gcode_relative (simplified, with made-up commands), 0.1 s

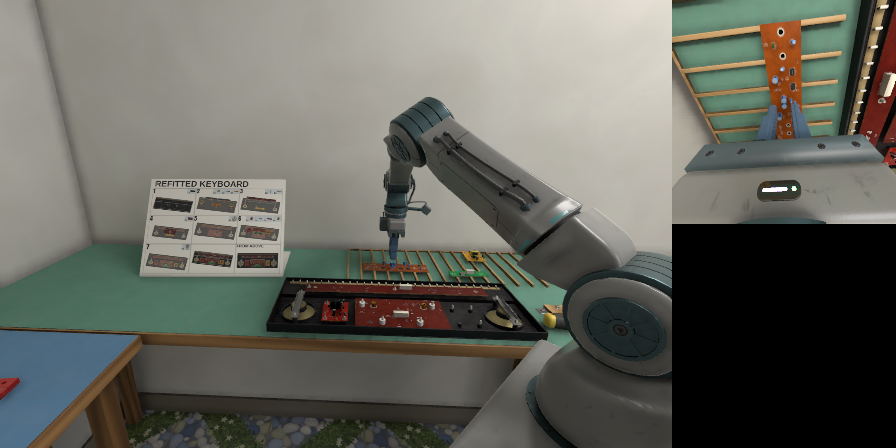R 619 -277 56, 0 0 -100, -71 71 0, 20. Base. Camera 45 465 445, 71 -63 -30, -66 -75 1

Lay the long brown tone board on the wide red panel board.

G91 G1 X-0.4 Y-0.4 Z-2.6
